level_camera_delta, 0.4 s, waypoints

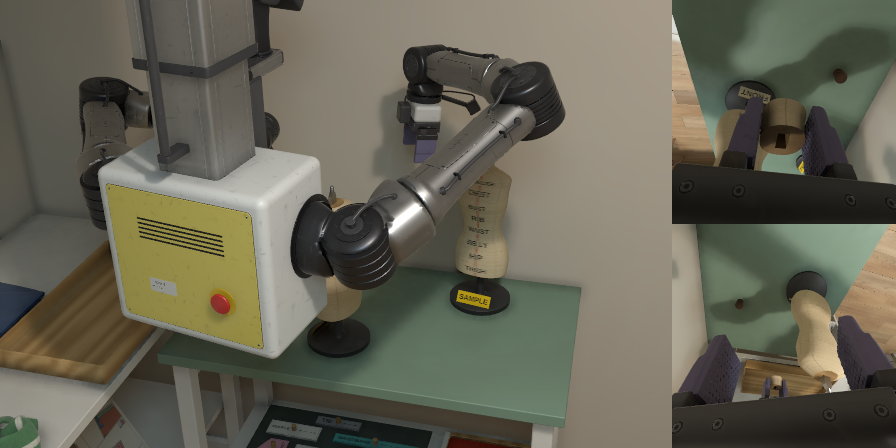R 138 717 1690, -10 99 -1, 15 0 -99, 86. L -184 859 1724, 1 100 3, 38 -3 93, 36. Base. Camera 1126, -2 46 89, 100 4 0

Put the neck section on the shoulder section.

R500500500 L535431476499574499494 B500500500
